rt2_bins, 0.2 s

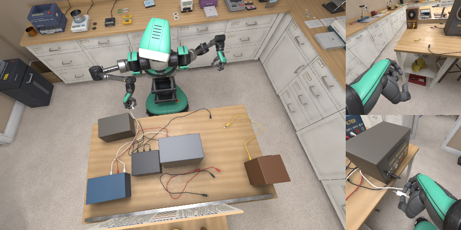R 483 -236 55, 41 32 -85, 24 -94 -24, 0, tips 18 35 107, 18 57 109, 7 45 63, -10 42 56, -22 42 51. L 250 448 126, 26 -41 -88, -82 -57 3, 17, tips 17 -24 106, 17 -69 108, 6 -43 74, -10 -40 66, -22 -39 60. Base. Camera 1083 74 1110, -43 -1 -90, 10 99 -5

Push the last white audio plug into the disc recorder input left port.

0 131 98 122 131 129 119 255 128 127 128 128 128 129 128 129 127 128 129 128 128 128 128 128 128 128 128 128 128 210 128 128 128 128 128 128 128 128 128 128 128 128 128 128 128 128 128 128
